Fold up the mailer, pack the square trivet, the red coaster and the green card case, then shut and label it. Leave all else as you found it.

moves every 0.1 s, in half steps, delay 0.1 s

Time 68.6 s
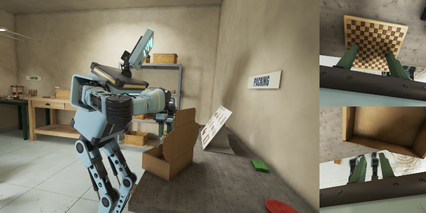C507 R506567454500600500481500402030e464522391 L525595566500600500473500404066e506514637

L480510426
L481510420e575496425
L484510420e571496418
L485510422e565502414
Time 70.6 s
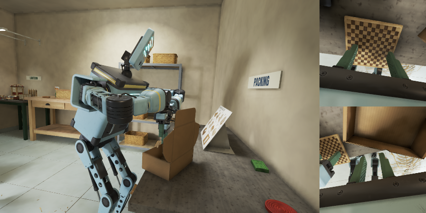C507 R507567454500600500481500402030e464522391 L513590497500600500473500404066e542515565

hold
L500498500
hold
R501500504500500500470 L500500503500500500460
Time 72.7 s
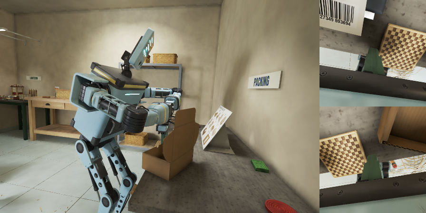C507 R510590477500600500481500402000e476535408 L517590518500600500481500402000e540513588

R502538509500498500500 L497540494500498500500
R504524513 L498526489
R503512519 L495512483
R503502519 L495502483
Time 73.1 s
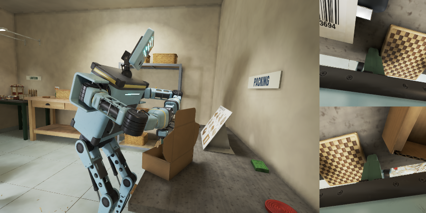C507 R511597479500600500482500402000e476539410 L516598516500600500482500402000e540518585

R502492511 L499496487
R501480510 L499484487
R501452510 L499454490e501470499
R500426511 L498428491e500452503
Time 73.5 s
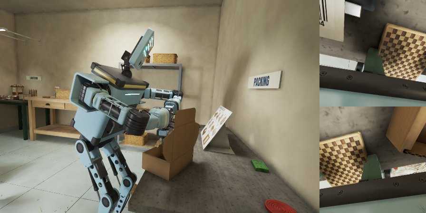C507 R511596480499600498482498402000e478538412 L516597515500600501482501402000e541518583

R500412511 L499410490
R500410511 L499408490
R500424511 L499422490
R500446511 L498442491
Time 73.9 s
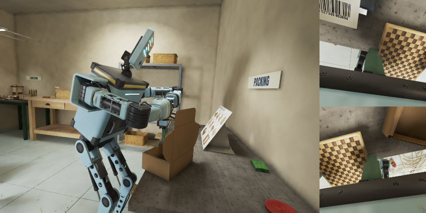C507 R511580480500600498482498402000e480530411 L516580515501600501482502402000e540507585

R500472511 L498468491
L499488490
hold
hold
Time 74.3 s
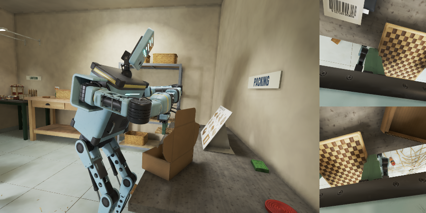C507 R511573480499600498482498402000e481526411 L516573515500600502482502402000e540504586

R499496493504504499500 L503496470496504501500
R498496472504508499500 L506496448496510501500
R498498448504512499500 L510498420496514501500e509494432
R499498431504516499500 L513498401496518501500
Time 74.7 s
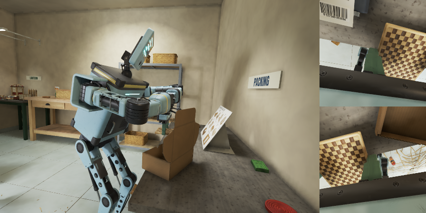C507 R511572474499600498477498403000e479526408 L517573509500600502478502403000e541504582

R499498422506518497500 L514496392496520501500
R498498423506518497500 L513496390494520500500
R499498422504518499500 L512496389494520500500
R500498424504518499500 L510496390494520500500
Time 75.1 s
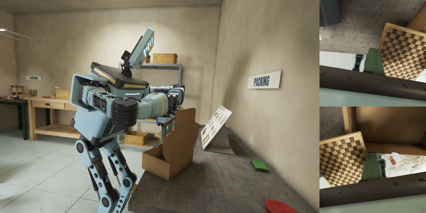C507 R510573455500600498464498407000e468526395 L521573489500600503465503407000e541504563

R500498424504518499500 L509496389493520501500e483504410
R500496424506518497500 L509496389493520501500
R500496424506518497500 L509496389493522501500
R502498425504518499500 L506498391493520501500
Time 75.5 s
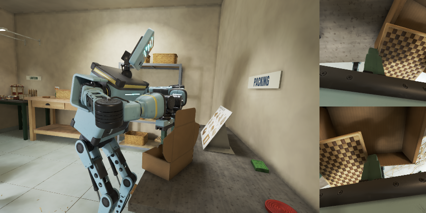C507 R509572436499600498451498413000e456525385 L525573468500600502452502413000e538506544

R503508432503518497500 L504506401494518500500
R502518443503514497500 L502518414494516500500
R504542466504508499500 L497542440494512503500e472530452
R505566490504504499500 L494566467e483536472
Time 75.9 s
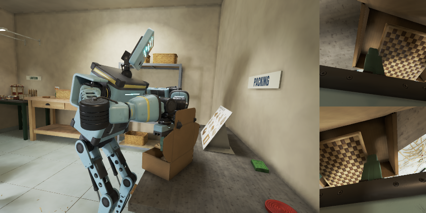C507 R509576421499600498441498419000e446525379 L527576450501600502442502419000e530510527

R507576505 L492576483
R505574509 L492574488494502500500
R504560510 L491562490
R504544510 L489546491
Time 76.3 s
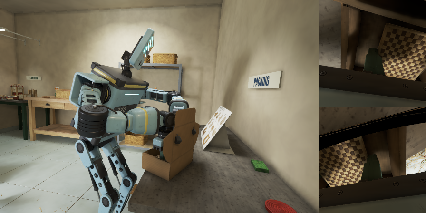C507 R509592419498600498440498420000e444532380 L528592448501600502441502420000e528518523

R505526509 L490528493
R503516506 L493514495
R499504501 L499504501
R495494494 L504494507
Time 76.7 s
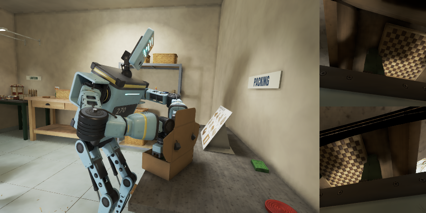C507 R508597419499600499440499420000e444535380 L527598448501600501440501420000e527523522

R492472488 L509472510e514478515
R492444488501500499500e486468485 L509444510e514460515
R493416493 L504416507e514450515
R496402496 L503402506e511448512
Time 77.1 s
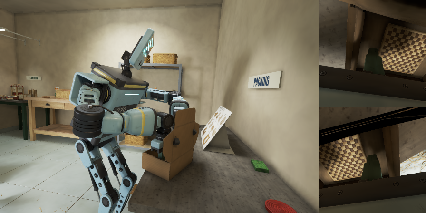C507 R507589417500600500440500420000e441531378 L529589450500600500440500420000e529518525

R497416497 L501414504e507456510
R500440497 L501438501e501466501
R499470499 L500470500
hold
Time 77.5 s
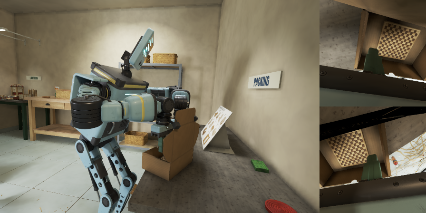C507 R506573417500600500440500420000e441524376 L529573451500600500440500420000e531509528

hold
hold
R479492486497500497540 L505496526
R453484470496500496540 L509490557500502500500
R424474456495500491540 L515484593500502500500
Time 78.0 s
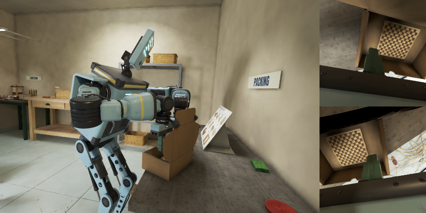C507 R505572416501600500440500420006e439523375 L529572453500600500440500420000e532508530

R406470442493498490540 L516482615500504500500e539478611
R407470425492498488540 L519480627e533478625
R420474413491498490540 L519480630501504501500e522482624
R442480396489500488540 L520482631e510482626
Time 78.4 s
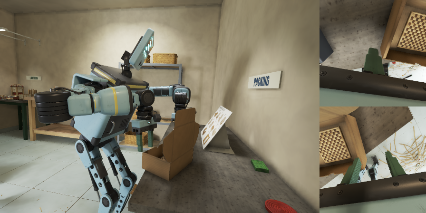C507 R486566403509599495441501419064e414518370 L533569476501600499438500421000e540504553

R465486382491500487532 L520482631501504501500
R495490379491498487500 L519480630
R525496382491498490500 L519482630501504501500
R558498392491500490500 L520482628
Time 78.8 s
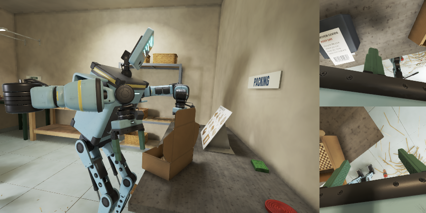C507 R478562379518598488442501419110e393514371 L537564505500600499436500423000e540501582

R581500393492500488500 L523480631503504500500e456500627
R591500398492500488500 L521480633e445498618
R588500403491500490500 L519480630501504501500e436506616
R573498420492500491500e561506498 L520480628e429512609
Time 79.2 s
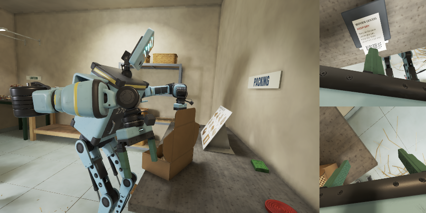C507 R493562355526595483442501418110e402516370 L541560533500600500434500425000e531502609

R552500444493500493500e548500499 L519484624501504501500
R530498470 L514484601
R512502492 L508490571
L507494537501502499500
